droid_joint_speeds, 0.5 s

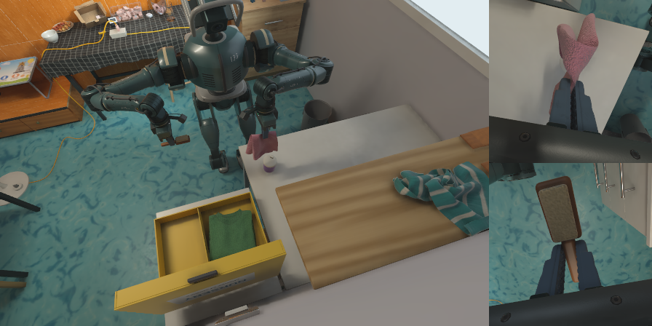R joints 100 70 -82 124 103 -103 -34, 353 -282 980, 0 0 -100, 100 0 0, 15. L joints 101 28 -79 97 94 -102 -20, 467 90 1023, 15 0 -99, -99 0 -15, 3. Torso joints 317. Base. Camera 969 -115 1730, -49 11 -86, 27 96 -3

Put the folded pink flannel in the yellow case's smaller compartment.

[0.00, 0.00, 0.00, 0.00, 0.00, 0.00, 0.00, 1.00, 0.00, 0.00, 0.00, 0.00, 0.00, 0.00, 0.00, 1.00, 0.000, 0.000, -0.164, 0.000]
